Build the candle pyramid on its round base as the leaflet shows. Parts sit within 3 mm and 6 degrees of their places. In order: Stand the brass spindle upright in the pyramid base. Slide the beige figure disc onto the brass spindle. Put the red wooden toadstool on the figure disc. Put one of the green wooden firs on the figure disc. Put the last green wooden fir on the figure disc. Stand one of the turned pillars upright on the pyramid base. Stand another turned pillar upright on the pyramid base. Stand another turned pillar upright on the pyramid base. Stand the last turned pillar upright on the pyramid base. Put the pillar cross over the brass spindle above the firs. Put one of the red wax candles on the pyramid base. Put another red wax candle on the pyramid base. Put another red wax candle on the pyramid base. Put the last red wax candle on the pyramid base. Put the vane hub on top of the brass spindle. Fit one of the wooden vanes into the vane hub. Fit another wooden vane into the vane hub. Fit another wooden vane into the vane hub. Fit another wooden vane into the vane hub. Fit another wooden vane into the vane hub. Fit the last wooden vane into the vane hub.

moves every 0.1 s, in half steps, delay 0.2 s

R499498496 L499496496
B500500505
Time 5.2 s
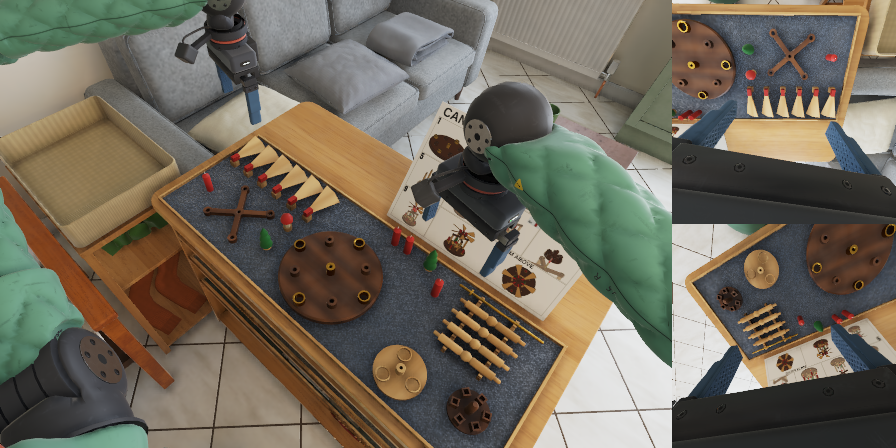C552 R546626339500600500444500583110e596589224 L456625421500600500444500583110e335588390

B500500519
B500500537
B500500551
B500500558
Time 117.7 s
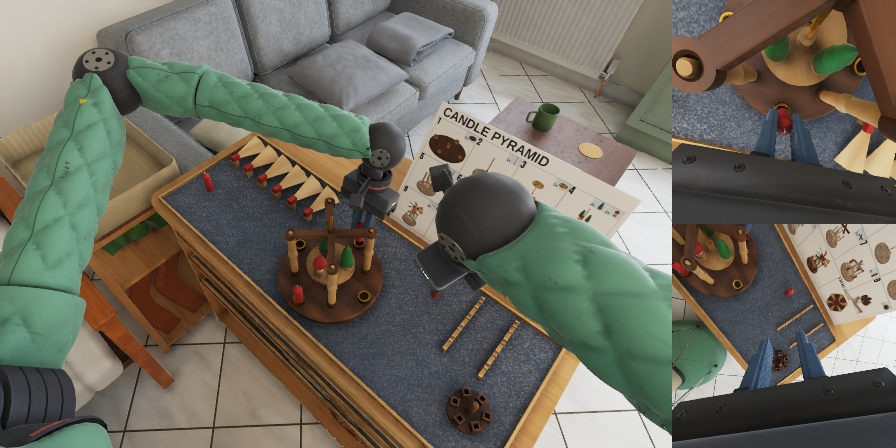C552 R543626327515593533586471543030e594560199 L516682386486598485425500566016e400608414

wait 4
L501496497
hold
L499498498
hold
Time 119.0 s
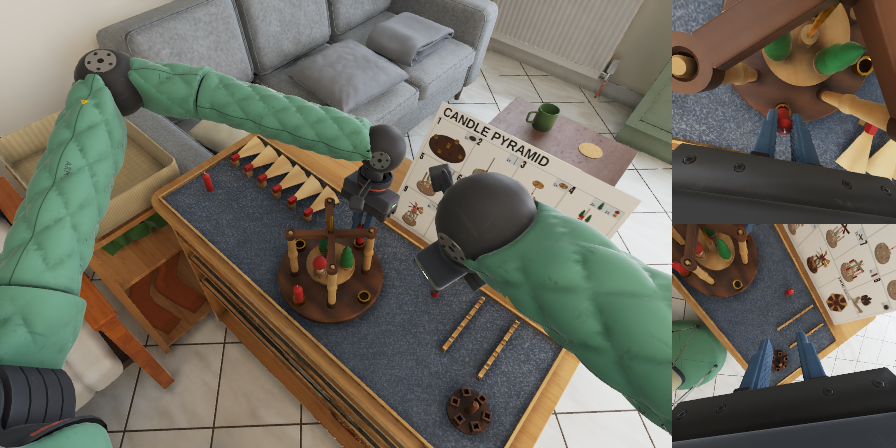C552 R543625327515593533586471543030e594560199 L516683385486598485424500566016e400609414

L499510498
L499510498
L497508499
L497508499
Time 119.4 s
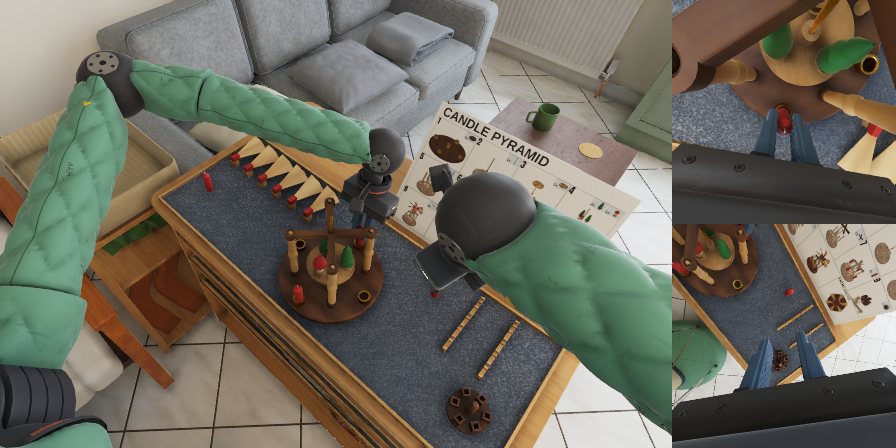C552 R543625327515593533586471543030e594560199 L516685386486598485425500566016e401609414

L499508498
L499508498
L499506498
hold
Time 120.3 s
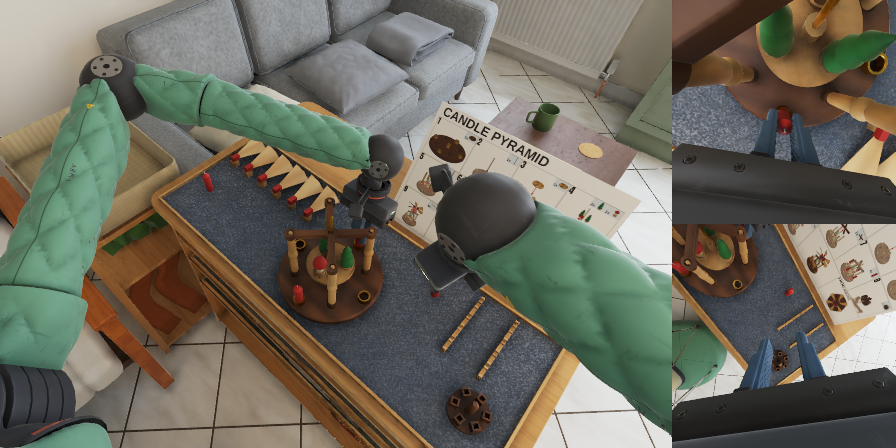C552 R543625327515593533586471543030e594560199 L516688386486598485425500566018e401611414

R498500501 L500492500
R501510508 L501480502e508494499
R505526519499500503500 L501468504e507488497
R514550535496496506500e516520552 L504456505e507486497
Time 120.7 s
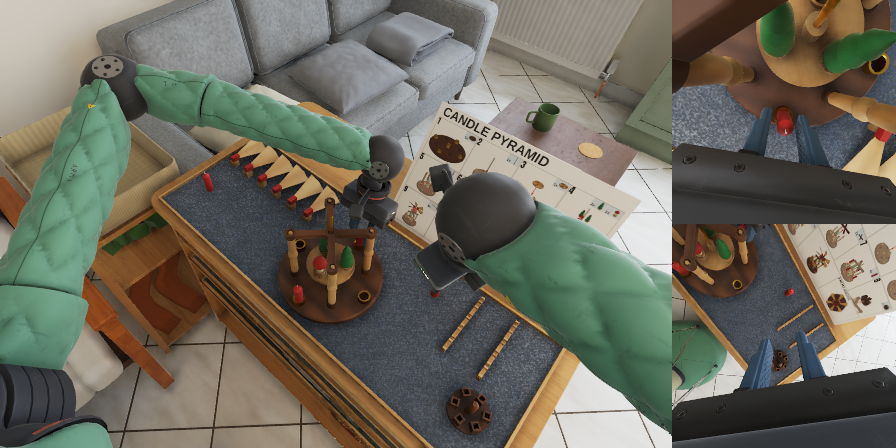C552 R543626328515593533586471543030e594560200 L517688386486598485425500566030e401610414

R521572550493494509500e523536566 L504452511e506488498
R527590560492494512500e530548578 L496454527500496500500e495490498
R528596562491494514500e532558582 L482468543502490499500e481498501
R526596561491492516500e532562582 L464484563502482499500e460506502
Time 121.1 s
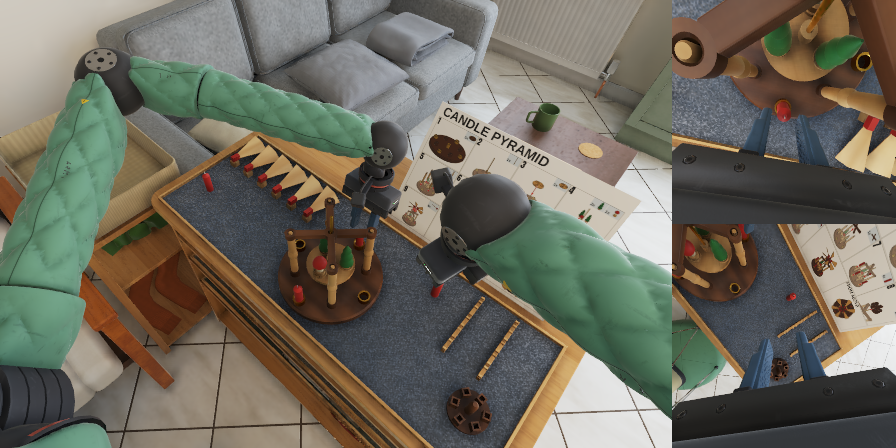C552 R546636335511595530586476546030e597564208 L517680387486598485425500566030e401607413

R523598560491492516500e529568581 L447496580504472499500e444512504
R524600557491492514500e527572582 L432504586504464499500e429518504
R523600553491492514500e524574579 L423508585504460499500e423522500
R515584539494494511500 L418508577504460499500e422522498
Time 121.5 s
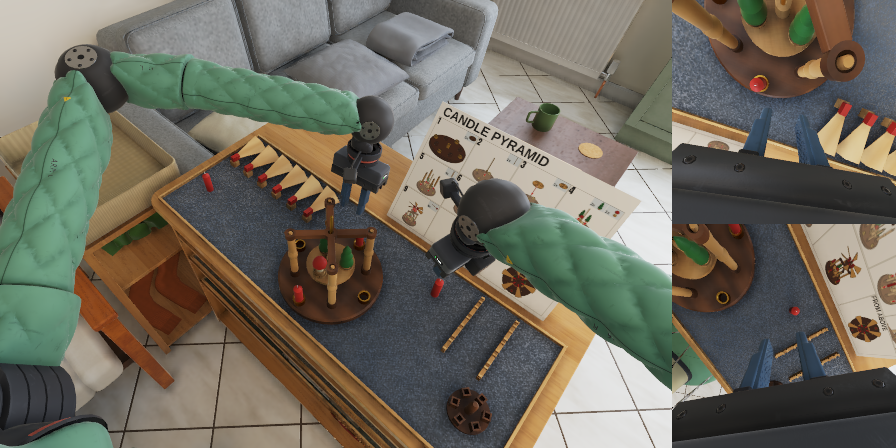C552 R553661351496598522585491552030e604579228 L509677403490598484414499552030e386608413

R512572525498496507500 L410504571502460499500e414524494
R505546509501498502500 L408500561502460499500e415520490
R502526499500500500500 L404496556502460499500e415518486
R501510497 L400492551502460499500e414520482
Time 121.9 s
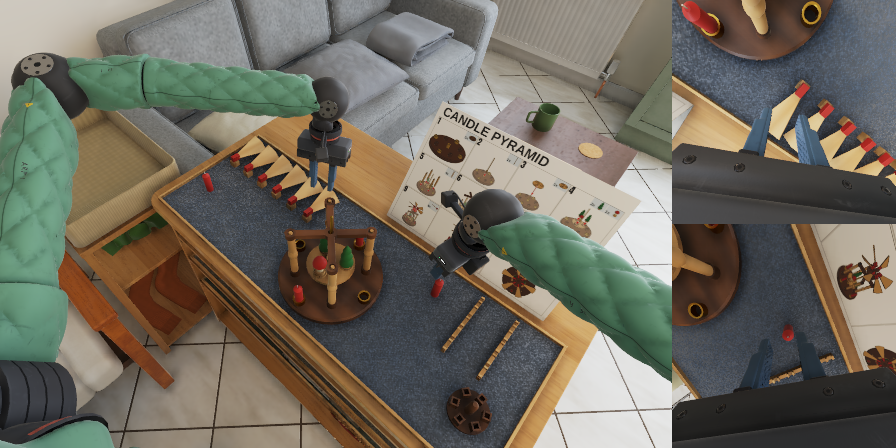C552 R556679359488598517583500556030e607589236 L490679420496598483403500524030e365611411

L398490548500460500500e415524479
L395490540500460500500e411528474
L394488532499462498500e413526469
L391484523497462499500
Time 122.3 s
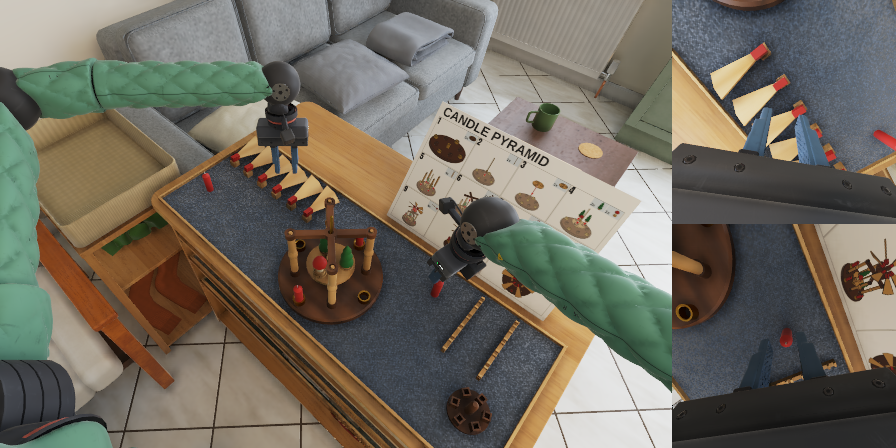C552 R556682359489598517583500556030e607589237 L471678430501599483400500497030e348615407

L388480515498460501500
L386482505496458501500
L392486497496462500500
R499498498 L407496491497470499500
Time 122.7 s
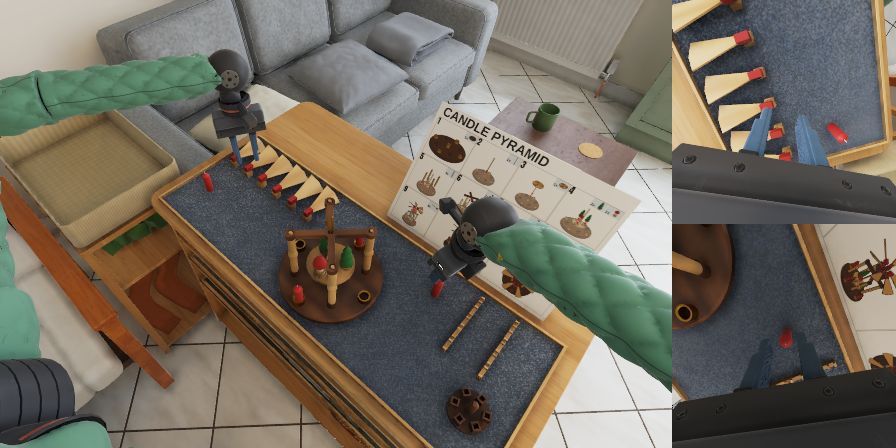C552 R556682359489598517583500556030e607589236 L444675436508598483407501464030e320624395

L420506486498478501500
L446520489498488501500
L471532492
L487530494
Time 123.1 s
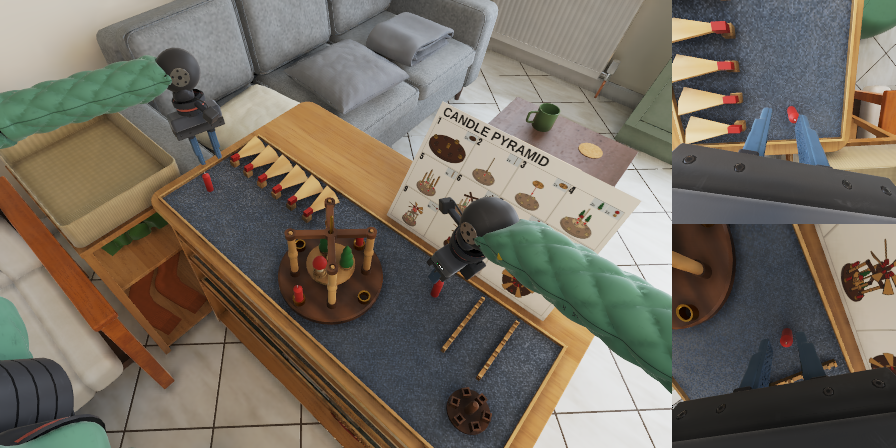C552 R556682359489598517583500556030e607590236 L425676435512598483416501445030e305633385

L497520497
L501508497
L500500496500498500500
hold
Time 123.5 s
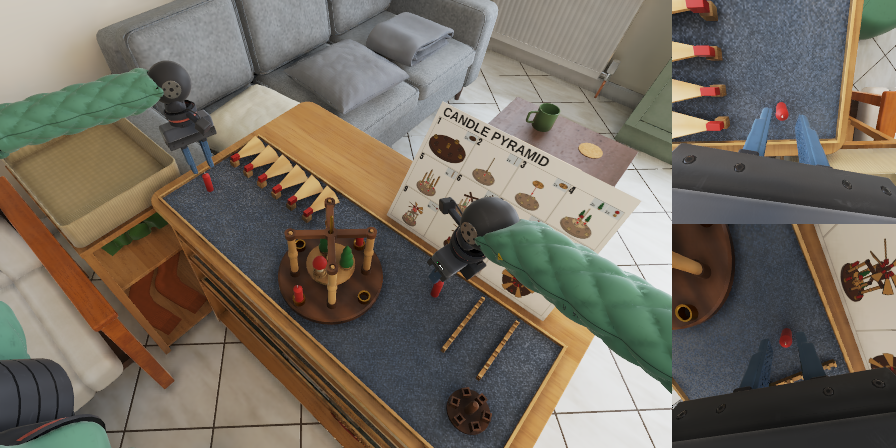C552 R556682359489598517583500556030e607590237 L422682434512598483417500445030e304635384

hold
hold
hold
R502498495 L501496497
R504498494
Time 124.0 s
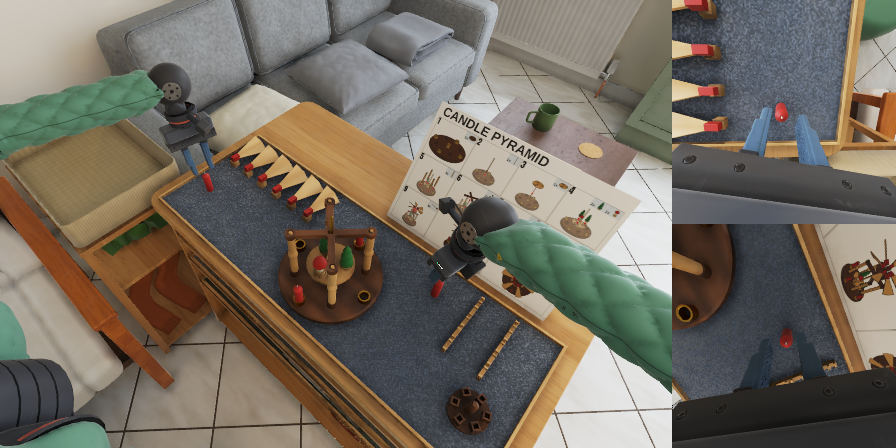C552 R556682359489598517583500556030e607590237 L422682434512598483417500444030e304635384

L503494497
hold
hold
R501498497
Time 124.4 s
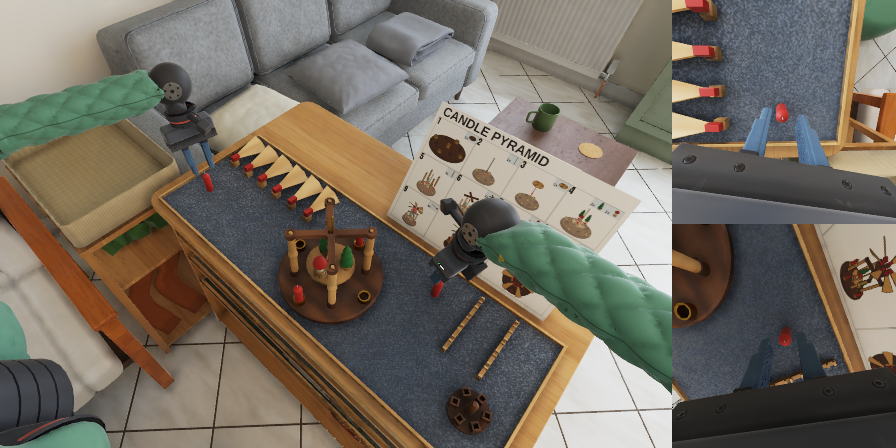C552 R557682358489598517583500556030e607590236 L423682434512598483417500444030e304635384

R501508497
R500520496
R499534496
R499542498
R499534498
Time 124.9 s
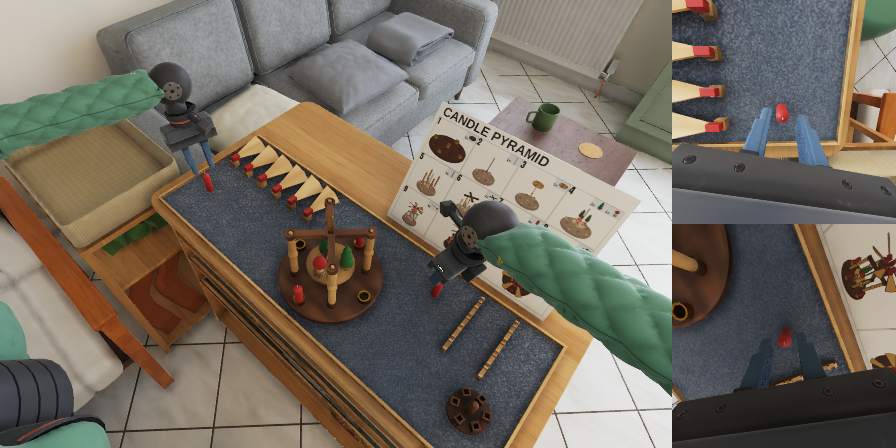C552 R557685358489598517583500556030e608592237 L422682434512598483417500444030e304635384

R501524497
R501512497
R501504497
hold
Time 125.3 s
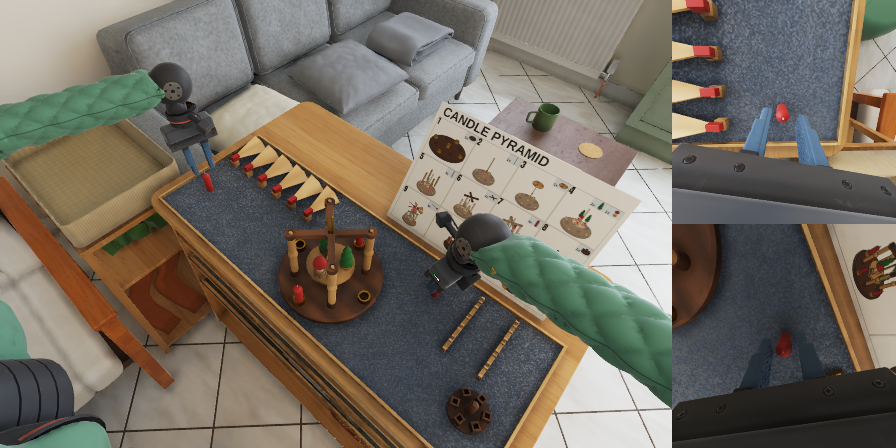C552 R557692358489598517583500556030e608595239 L423682434512598483417500444030e304635384

R500498496500500500470
hold
R499498498
hold
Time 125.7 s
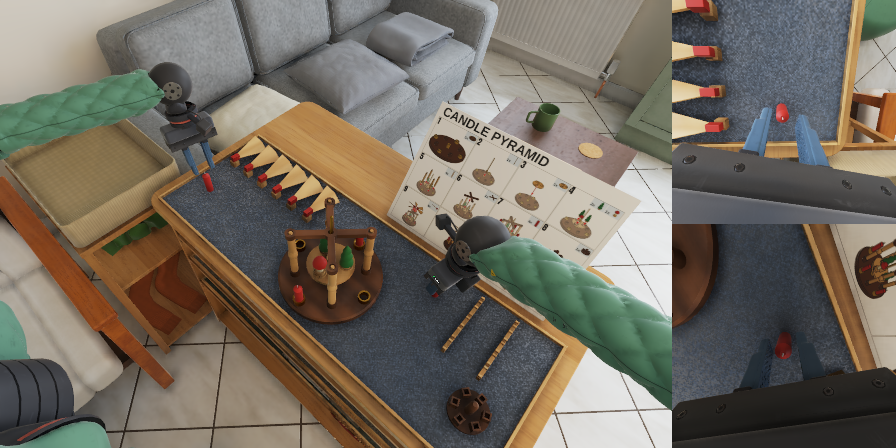C552 R557693358489598517583500556029e609595239 L422682434512598483417500444030e304635384

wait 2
R501496497
R501486497
R497472497e497492503
R483460496e492484507
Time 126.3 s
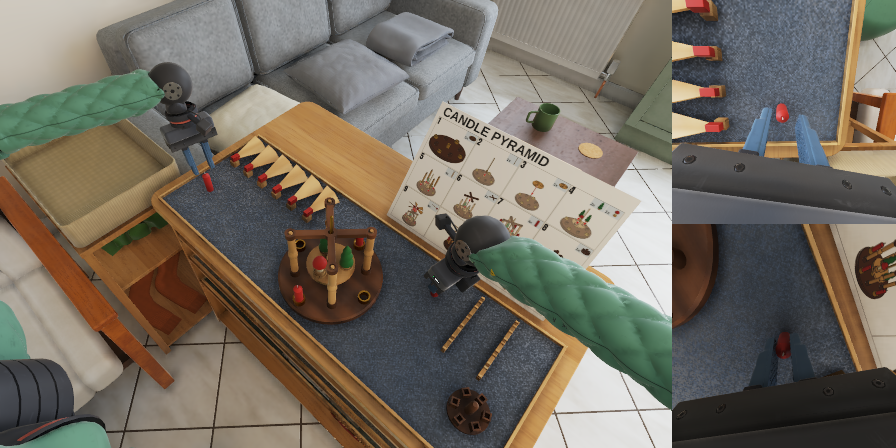C552 R557693358489598517583500556016e608595238 L423682434512598483417500444030e304635384

R467454493e489478511
R440454489e483472517
R413452486e477466528
R398460486e473466536
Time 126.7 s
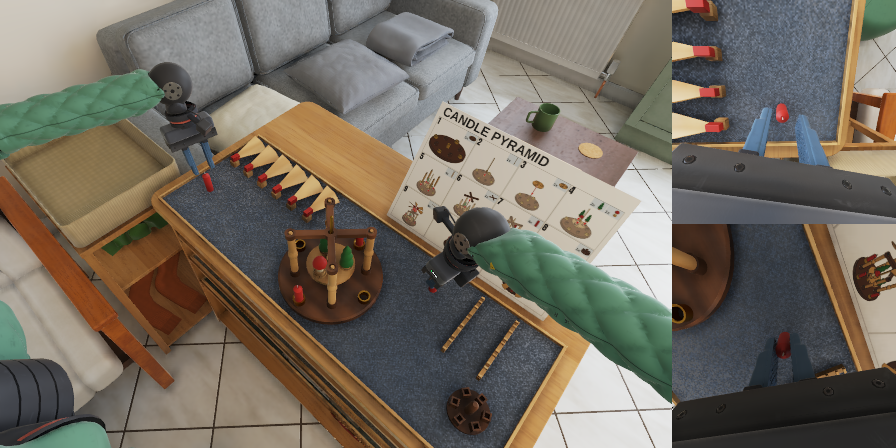C552 R552685357489598517583500556016e606589239 L422682434512598483417500444030e304635384

R394466485e470466544 L499496498
R402482484501500502500e470474546
R415492486e474482544
R437508488e482494541
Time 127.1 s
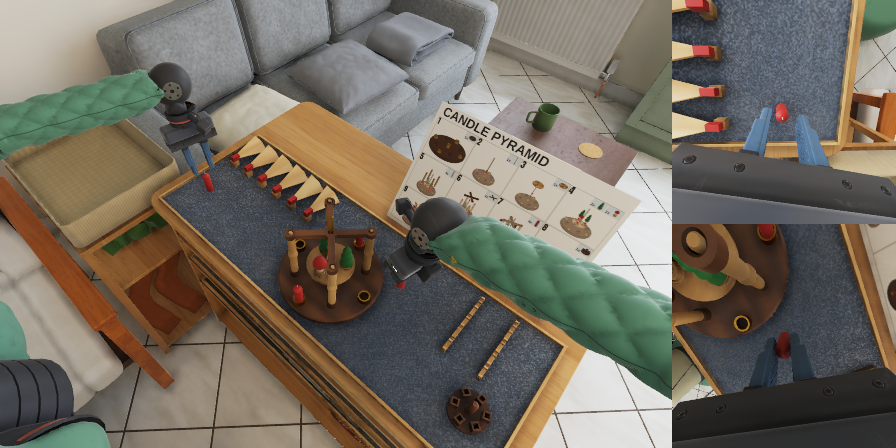C552 R530677355489598517583500556016e599580245 L422682434512598483417500444030e304635384

R460518492
R480522493
R494518496
R499510498
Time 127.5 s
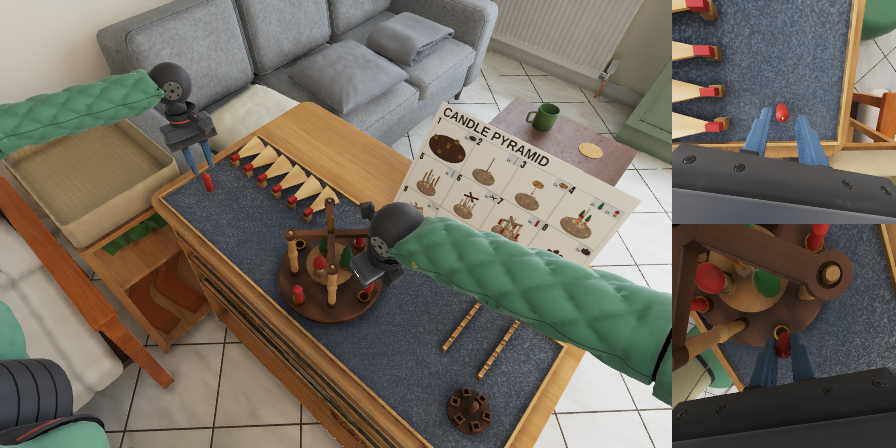C552 R518680353488598517583500556016e596579251 L422682434512598483417500444030e304635384

hold
hold
hold
R501500497
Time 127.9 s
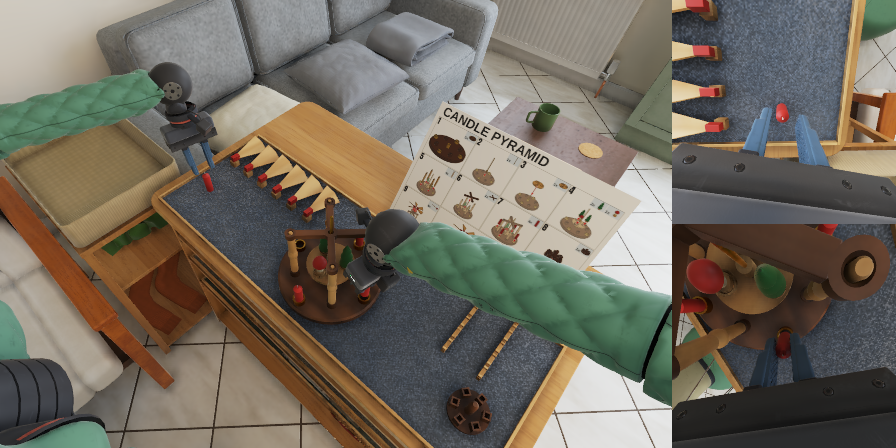C552 R517682353488598517583500556016e597579252 L422682434512598483417500444030e304635384

R501504497
R500508496
R499508496
R499508498
R501508497
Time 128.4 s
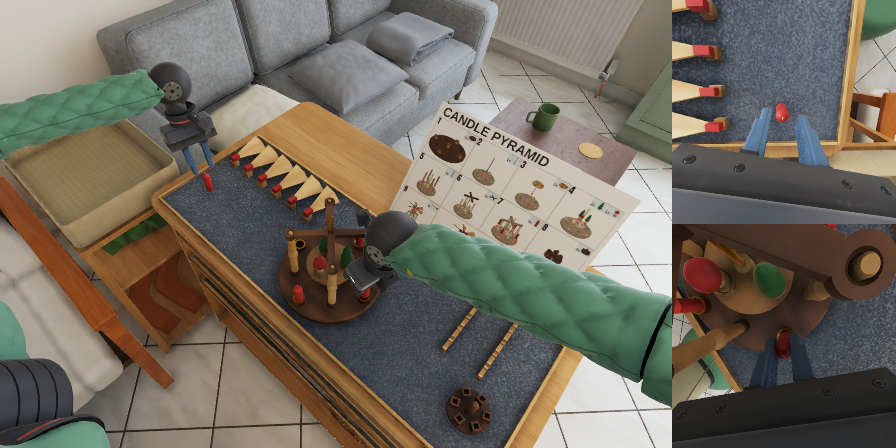C552 R517684353488598517583500556016e597580252 L422682434512598483417500444030e304635384

R501510497
R499508498
R499508498
R501510497
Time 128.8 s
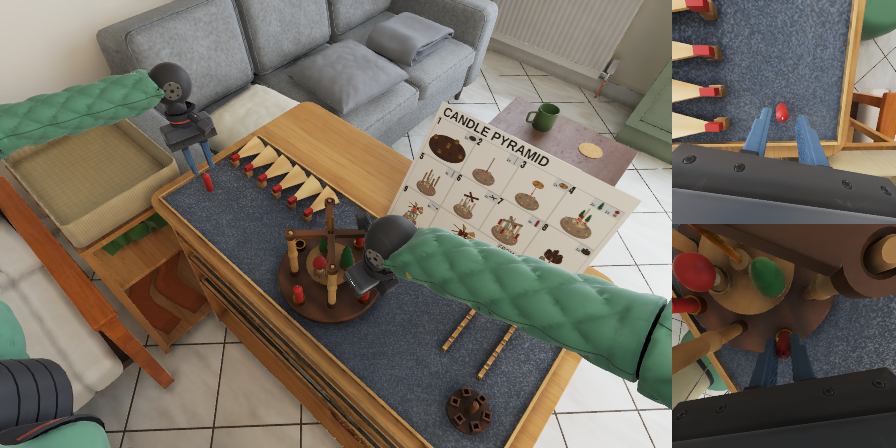C552 R517686353488598517583500556016e597581253 L422682434512598483417500444030e304635384

R500508496
hold
hold
R499498498500500500514
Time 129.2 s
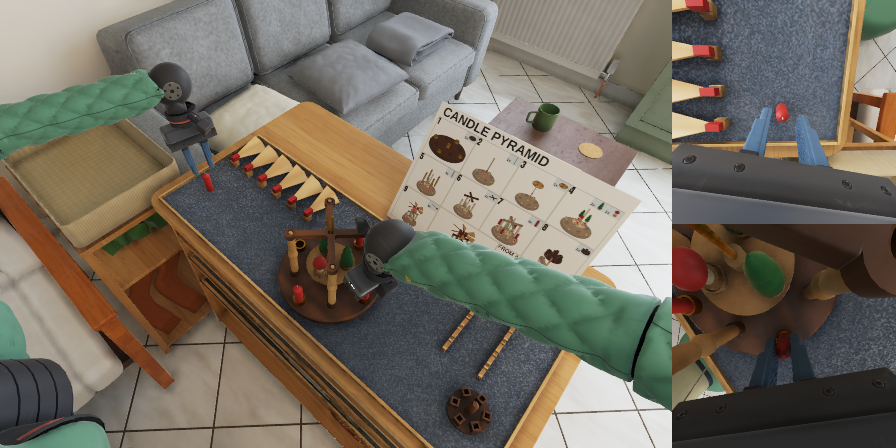C552 R517688353488598517583500556016e597582254 L422682434512598483417500444030e304635384

hold
hold
hold
hold
hold
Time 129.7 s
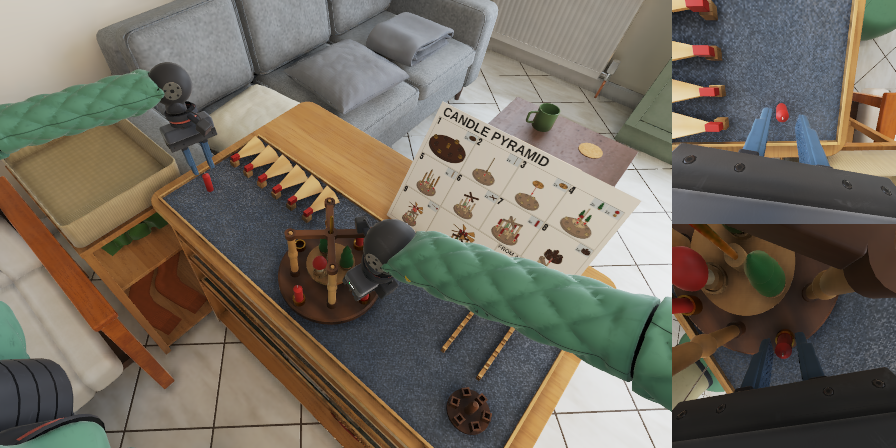C552 R517688353488598517583500556030e597582254 L422682434512598483417500444030e304635384

R500492496 L501502497
R504480494 L499512498501500502500
R505468492e497490493 L499526498
R505458490 L501538497
R511458483500500500497 L499538498
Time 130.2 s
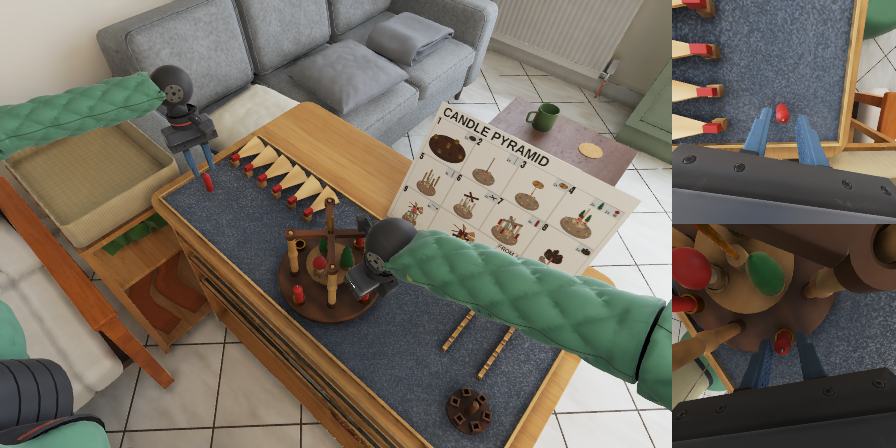C552 R518685352488598517583500556030e597580252 L422685434511598483417500444030e304635385

R524464467497500499500 L499528498
R542472447497500497500 L501516497
R558480428494500496500e523500427 L501506497
R569486413492500495500e523502416 L501502497500500500470e509490507
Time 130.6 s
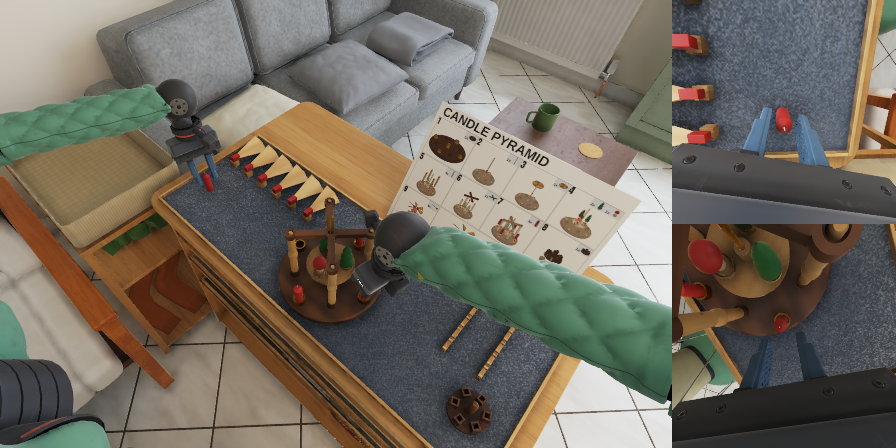C552 R523677346490598516583500556027e600578241 L422693434511598483417500444030e304636385

R572492408491500493500e525508413
R574498407491498493500e524514412
R574502409489498494500e522520412
R572506410489500494500e517524412 L499496498
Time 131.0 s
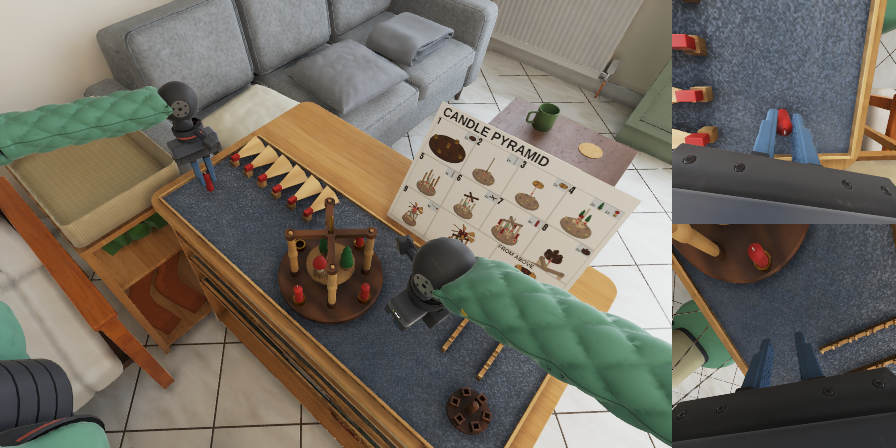C552 R537676329493599511583499556027e604578225 L423693434511598483417500444016e304635385

R574510407489500494500
R571514411491500493500e528562410 L499492498
R563520420492500495500e526566422 L499480498
R554526434492500497500 L506470493
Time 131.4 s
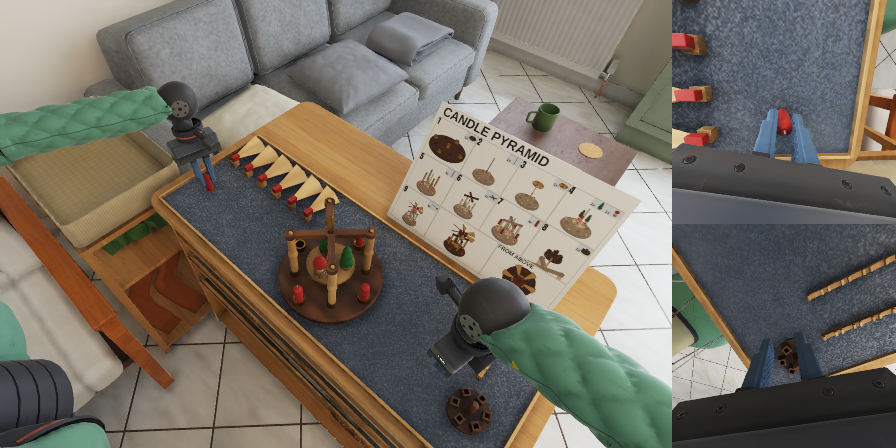C552 R554678308498600504583500556027e610588197 L422693434511598483417500444016e304636385

R535526457 L518466485
R519526476497500497500e513540489 L533466470
R509524490e515542505 L556464451
R503518497e511528511 L574466437
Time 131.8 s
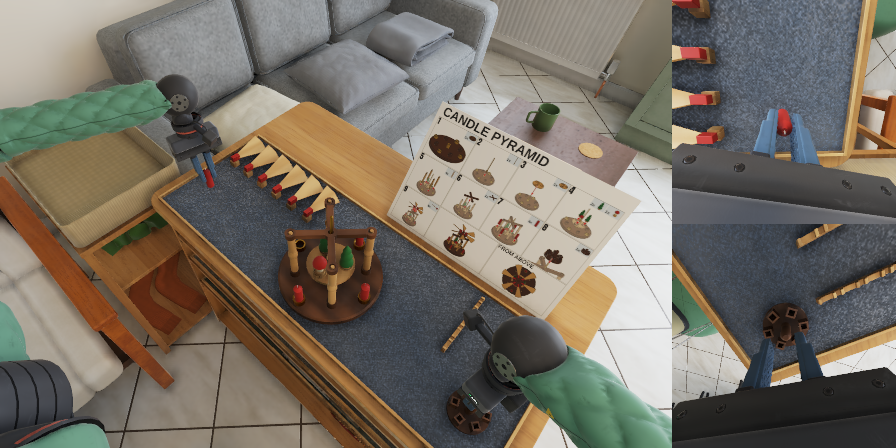C552 R562684298500600500583500556027e613598186 L426686431511598483417500444016e306634386

L584468429
R499500496 L589472425
L589476425e567460541
L587480426e573458540
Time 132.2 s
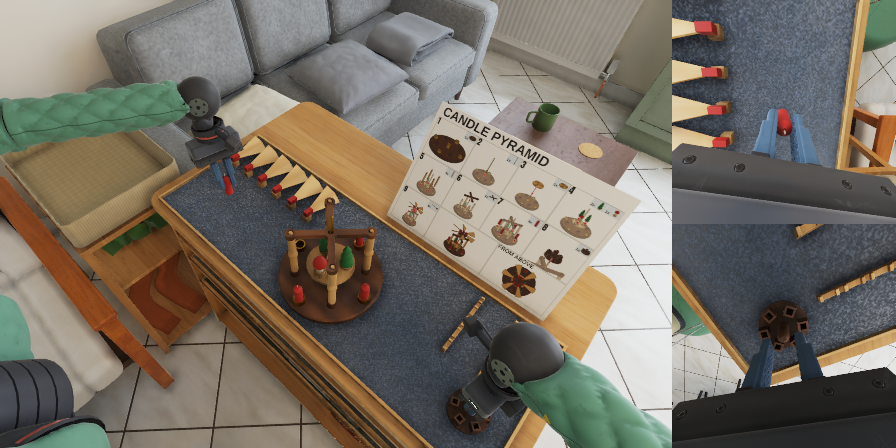C552 R563687298500600499583500556027e614601186 L441681419511598483417500444016e313629391

L588482423e580456540
L589486425e586458540
L589488425e590460538
L585494426e593464535
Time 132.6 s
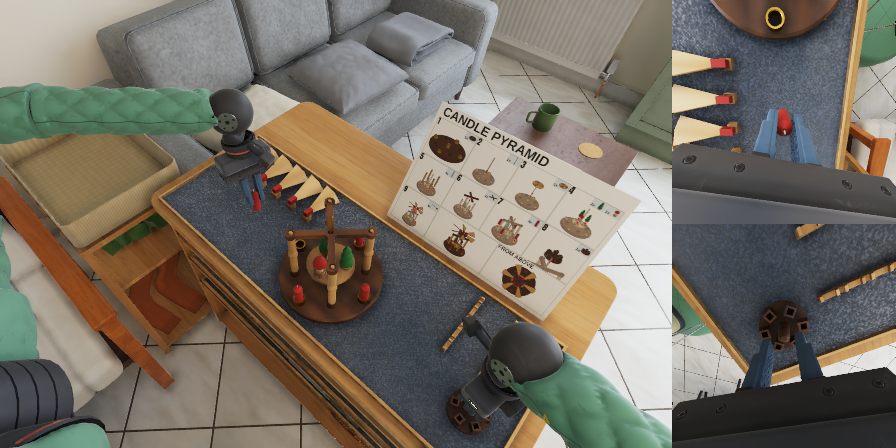C552 R562687298500600499583500556027e614601187 L463677401511598483417499444016e331618401

L579498431e589466530
L565506445
L547512460
L526516477
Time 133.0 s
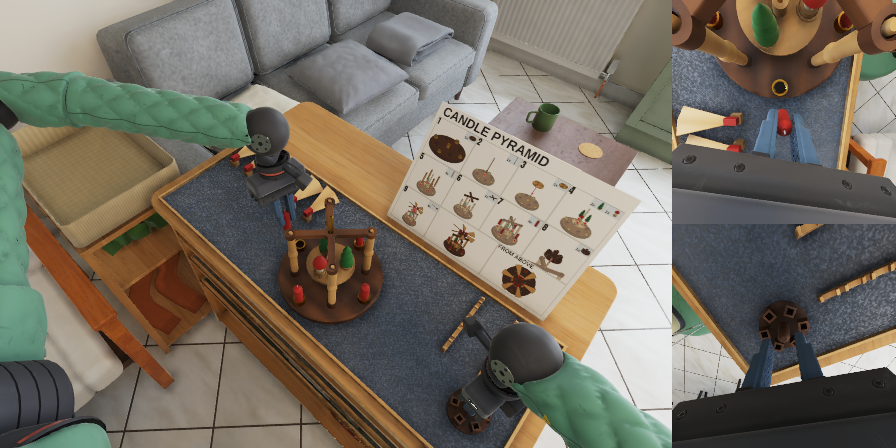C552 R563687297500600499583500556027e614601187 L478677389511598483417500444016e345612405

L509518490
L500516496
hold
hold
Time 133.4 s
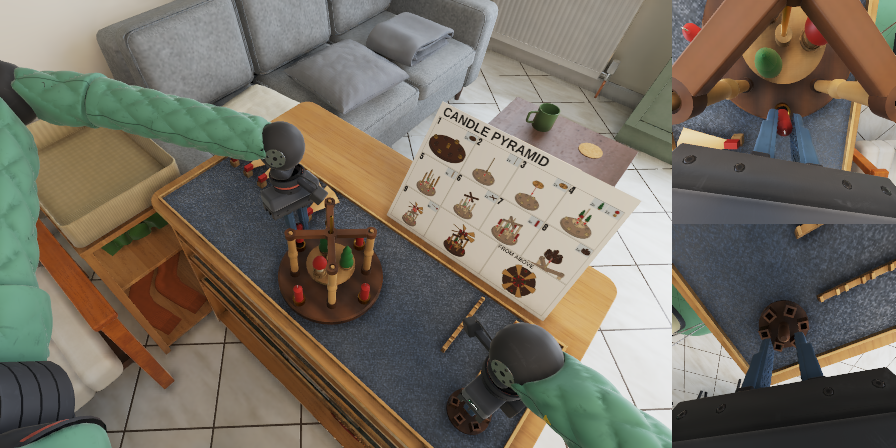C552 R563687297500600500583500556027e614601186 L483682384511598483417500444016e353611408

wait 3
L497498499
R497498499 L496498500
hold
hold
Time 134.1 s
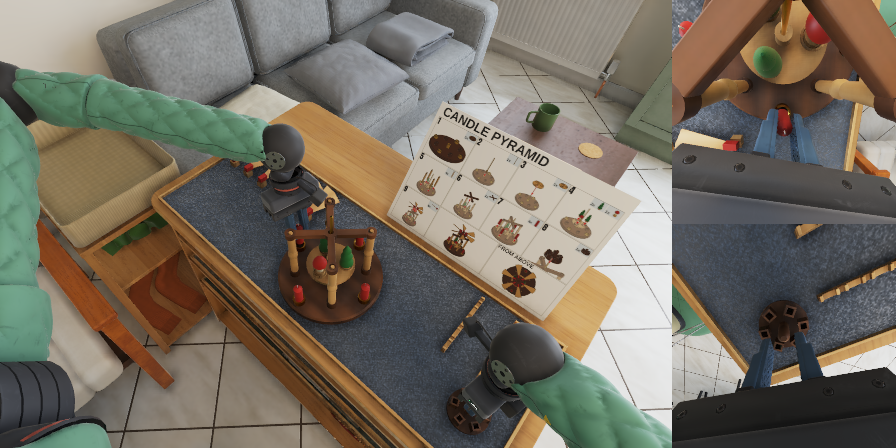C552 R563687297500600500583500556027e614601186 L483682384511598483417500444016e353611408

hold
L501500497
L501504497
L501508497
L499508498
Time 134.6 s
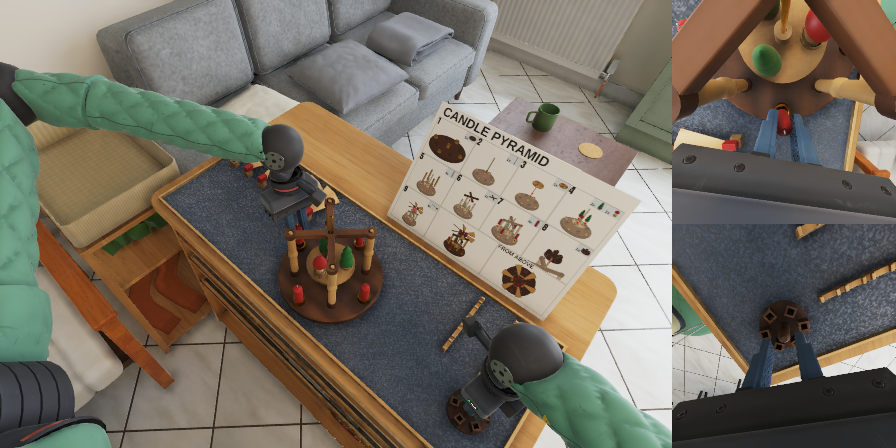C552 R562687297500600500583500556027e614601187 L483683384511598483417500444016e353612408

L499508498
L497508499
L497508499
L499508498
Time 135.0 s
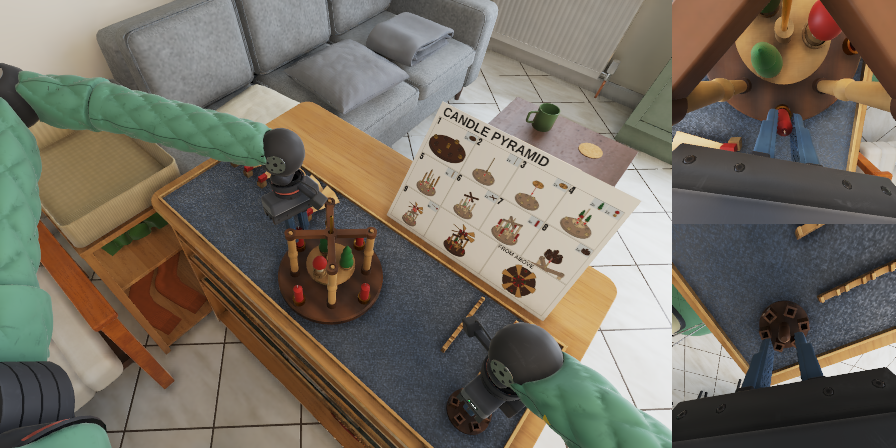C552 R562687297500600500583500556027e614601187 L483685384511598483417500444016e353613409

L499510498
L499508498e514498503
L499506498
hold
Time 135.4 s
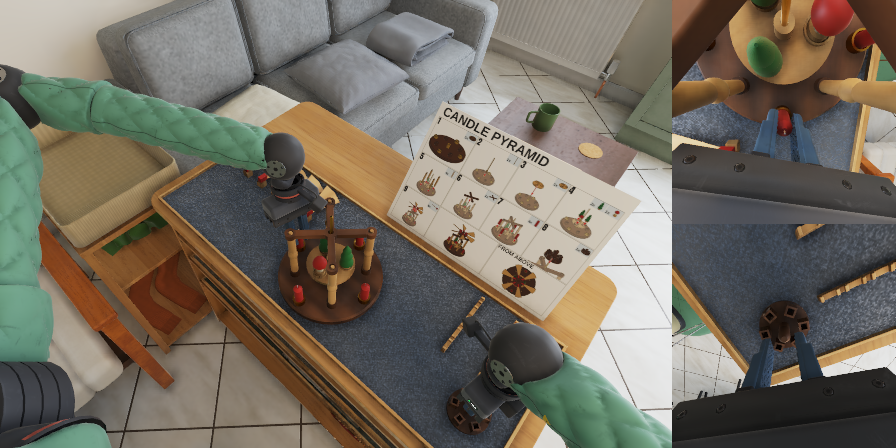C552 R562687297500600500583500556027e614601187 L483688384511598483417500444016e353613409

hold
hold
L499498498500500500514
hold
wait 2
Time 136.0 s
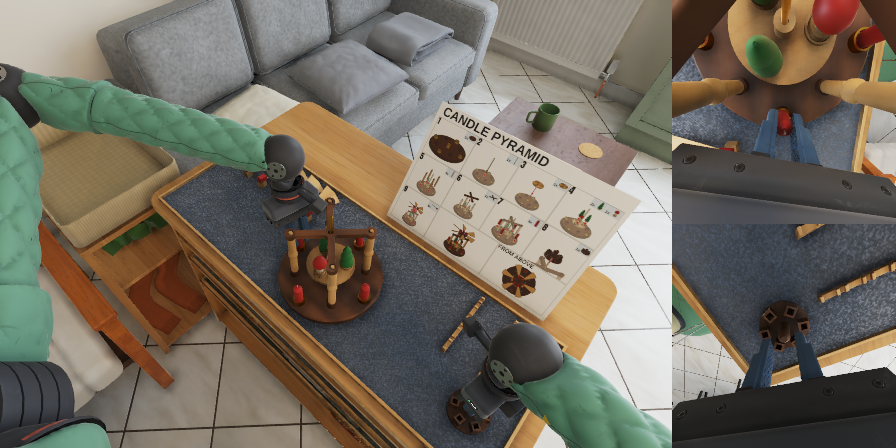C552 R562687297500600500583500556027e614601187 L483688384511598483417500444018e353613409

R499506498 L497490499
R499522498502500499500 L496478501
R499530498 L496464506
R500530500 L494452507
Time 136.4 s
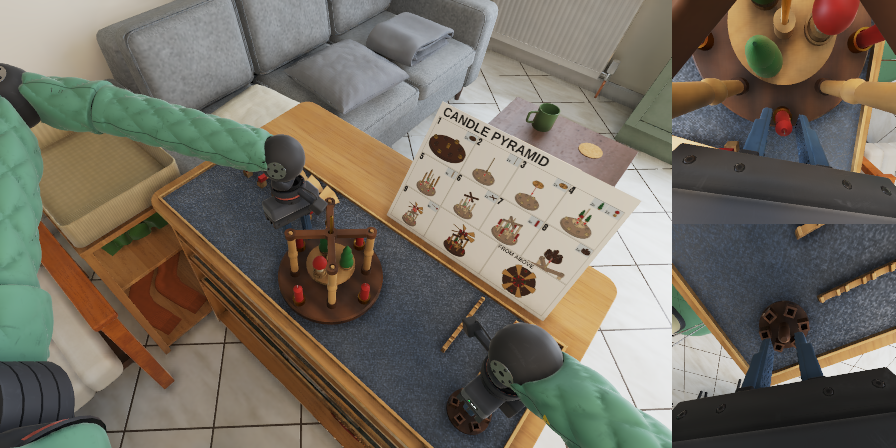C552 R562688297500600500583500556027e614602187 L483687384511598483417500444030e353613409

R500522500 L494442511502508499494
R499512498 L494440517504520499500e505482496
R499504498500500500473 L496450527508536499500e510480498
L502470538510554498500
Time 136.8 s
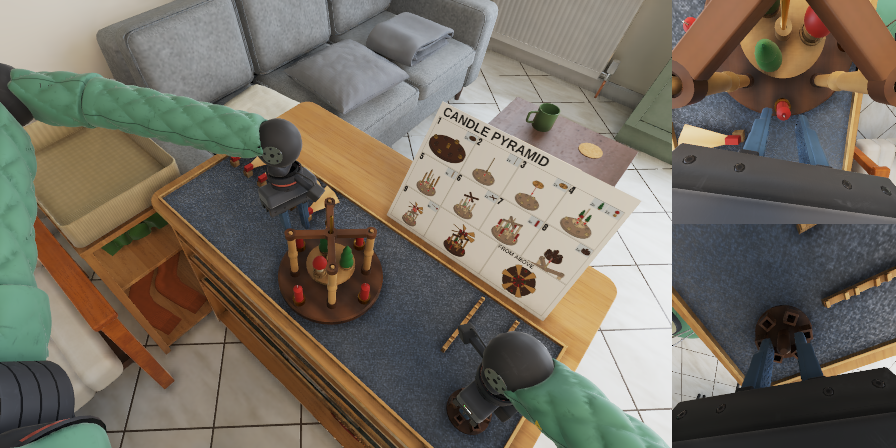C552 R563694298500600500583500556027e615605188 L482677387511598483415501448024e351610407

L507494547512568498500
L510512550511572500500
L510520550511574500500e537508513
L510524548509576501500e539508513
